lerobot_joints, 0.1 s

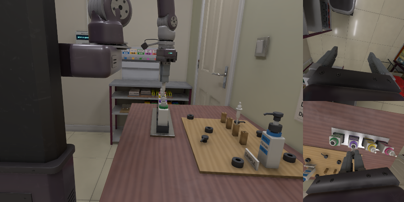R joints 48 13 27 128 0 12 24, 231 -377 203, 0 0 -100, 95 31 0, 12. L joints 9 21 18 101 0 41 -9, 442 245 273, 0 0 -100, 0 100 0, 94. Torso joints 846. Base. Camera -554 -312 310, 97 -2 -25, -1 -100 4
{"right_j1.pos": 47.9, "right_j2.pos": 12.9, "right_j3.pos": 26.7, "right_j4.pos": 128.5, "right_j5.pos": 0.3, "right_j6.pos": 11.9, "right_j7.pos": 23.5, "right_grip.pos": 12, "left_j1.pos": 8.6, "left_j2.pos": 21.1, "left_j3.pos": 17.6, "left_j4.pos": 100.8, "left_j5.pos": 0.1, "left_j6.pos": 40.6, "left_j7.pos": -8.6, "left_grip.pos": 100, "t1.pos": 846.0, "forward.pos": 0.0, "left.pos": 0.0, "turn_left.pos": 0.0}

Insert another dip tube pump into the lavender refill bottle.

{"right_j1.pos": 48.0, "right_j2.pos": 17.3, "right_j3.pos": 30.1, "right_j4.pos": 126.4, "right_j5.pos": 0.7, "right_j6.pos": 5.7, "right_j7.pos": 23.0, "right_grip.pos": 8, "left_j1.pos": 8.6, "left_j2.pos": 21.0, "left_j3.pos": 17.6, "left_j4.pos": 100.9, "left_j5.pos": 0.0, "left_j6.pos": 40.6, "left_j7.pos": -8.6, "left_grip.pos": 100, "t1.pos": 846.1, "forward.pos": 0.0, "left.pos": 0.0, "turn_left.pos": 0.0}
